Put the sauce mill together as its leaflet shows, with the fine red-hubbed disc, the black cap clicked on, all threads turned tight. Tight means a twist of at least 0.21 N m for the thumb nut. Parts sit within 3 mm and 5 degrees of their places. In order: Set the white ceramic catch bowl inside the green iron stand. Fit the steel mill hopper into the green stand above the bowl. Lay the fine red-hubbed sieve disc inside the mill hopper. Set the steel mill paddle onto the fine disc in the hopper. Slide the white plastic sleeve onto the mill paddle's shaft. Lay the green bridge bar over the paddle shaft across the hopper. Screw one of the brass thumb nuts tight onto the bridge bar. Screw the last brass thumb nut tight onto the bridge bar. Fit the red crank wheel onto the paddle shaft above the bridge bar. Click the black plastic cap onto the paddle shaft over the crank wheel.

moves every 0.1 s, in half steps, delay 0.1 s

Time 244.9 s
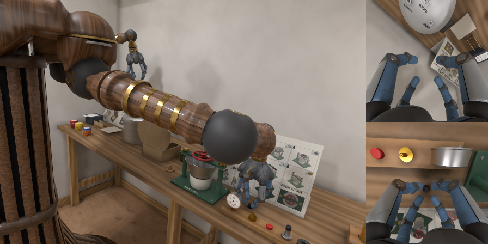C514 R580621432500600499487500599036t500472679i528500679m500528678r472500679e527528345 L417517640513594531437532429070t500545679i545500679m500456679r456500678e311485598

R498518501
R499510498
R499504498
hold
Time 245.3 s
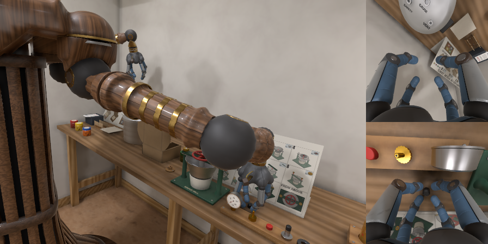C514 R580624432500600500487500599036t500473679i528500679m500528678r472500679e526531346 L417517640513594531437532429070t500545679i545500679m500456679r456500678e311485598

hold
Rt500502500i498500500m500498500r502500500
Rt500504500i496500500m500496500r505500500
hold
Rt500504500i495500500m500496500r505500500
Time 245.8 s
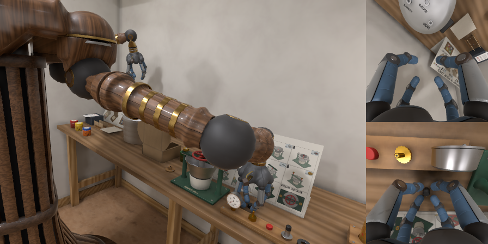C514 R580624432500600500487500599031t500475679i526500679m500526679r475500679e526531346 L417517640513594531437532429070t500545679i545500679m500456679r456500678e311485598

Rt500504500i495500500m500496500r505500500
Rt500504500m500496500r505500500
Rt500504500i495500500m500495500r505500500
Rt500504500i495500500m500495500r505500500
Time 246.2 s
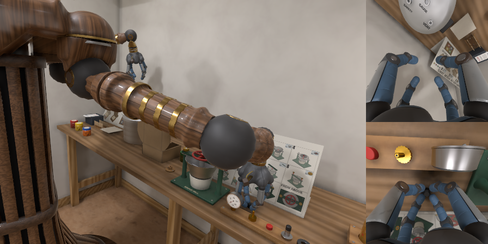C514 R580624432500600500487500599022t500480679i521500679m500522679r480500679e526531346 L417517640513594531437532429070t500545679i545500679m500456679r456500678e311485598

Rt500505500i495500500m500495500r505500500
Rt500499500i500499500m500495500r500500499
Rt500505497i492500496m500493496r508500496
Rt500510494i485500491m500486491r515500491
Rt500515491i479501487m500481487r521500487
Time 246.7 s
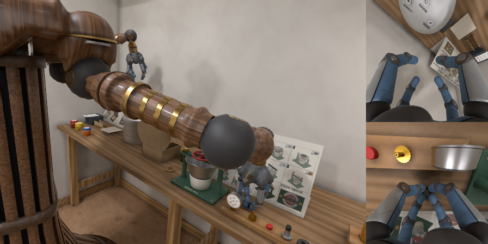C514 R580624433500600500487500599017t500481679i519500679m500518679r482500679e526531346 L417517640513594531437532429070t500545679i545500679m500456679r456500678e311485598

Rt500514492i480500488m500481489r520500488
hold
hold
R497490499
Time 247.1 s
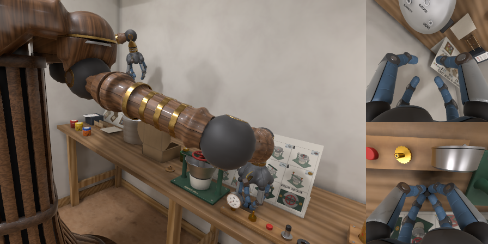C514 R580624432500600500487500599015t500483678i518501678m500517678r483500678e526531346 L417517640513594531437532429070t500545679i545500679m500456679r456500678e311485598

R497474499e505482502
R497446499e506466499
R492422502e505458496
R485400507e504450494
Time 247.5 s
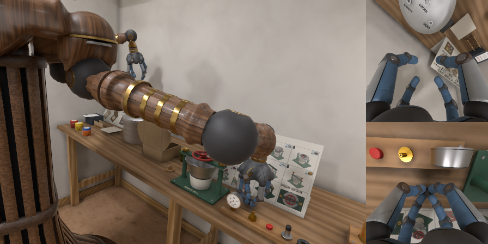C514 R580619432500600500487500599015t500483678i518500678m500517678r483500678e527527345 L417517640513594531437532429070t500545679i545500679m500456679r456500678e311485598

R477386513e505442498
R467384519e504440500
R455388527500502500500e507442506
R441400536e509448511 Le505506502
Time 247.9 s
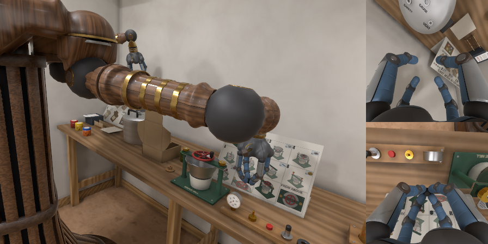C514 R575595435501600500487500599015t500483678i518500678m500517678r483500678e527514343 L417516640513594531437532429070t500545679i545500679m500456679r456500678e311484598

R427412542499502503500e511454519
R417420549e513456525
R409438555e517468532
R403452557e519472537
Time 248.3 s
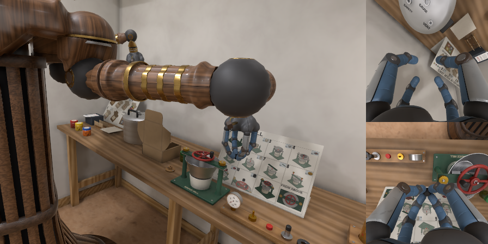C514 R560575444501600500489500599015t500483678i518500678m500517678r483500678e528503345 L417517640513594531437532429070t500545679i545500679m500456679r456500678e311485598

R401466558501502502500e521478541
R410486554e523490545
R420510545e523504545
R442534533e519518537
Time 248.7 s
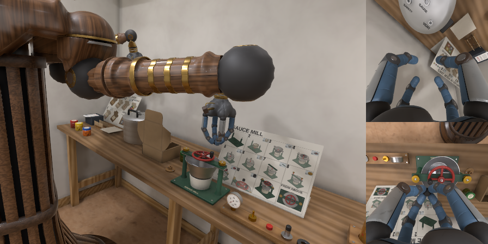C514 R540568457501600500490500600015t500483678i518500678m500517678r483500678e532497353 L417517640513594531437532429070t500545679i545500679m500456679r456500678e311485598

R465552520
R482548508
R492532502i481498489m501482489
R497514497
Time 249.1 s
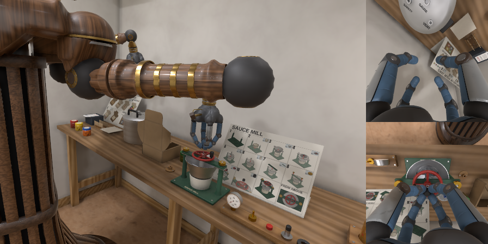C514 R531577463501600500490500600015t500483678i518500678m500517678r483500678e535502358 L417517640513594531437532429070t500545679i545500679m500456679r456500678e311485598

hold
hold
hold
hold
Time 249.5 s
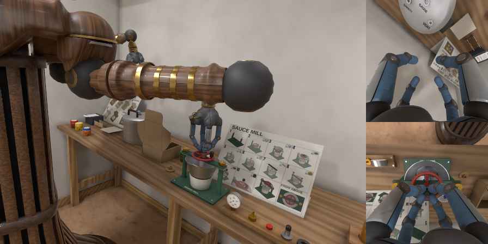C514 R531579462500600500490500599015t500483678i518500678m500517678r483500678e535504358 L417517640513594531437532429070t500545679i545500679m500456679r456500678e311485598

R499500498
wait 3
R499500498
R502500499
R502504499
R499508498
